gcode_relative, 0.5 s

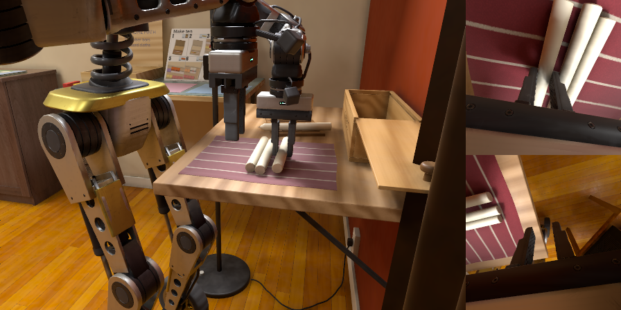R 384 -125 121, 0 0 -100, 28 -96 0, 28. L 382 80 22, 0 -1 -100, -96 -28 0, 20. Base. Camera 645 -569 271, -48 80 -35, 86 51 -1

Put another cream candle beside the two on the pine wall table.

T2 G91 G1 X0.0 Y0.1 Z-4.1 A0.4 B0.4 C0.0 S34.9
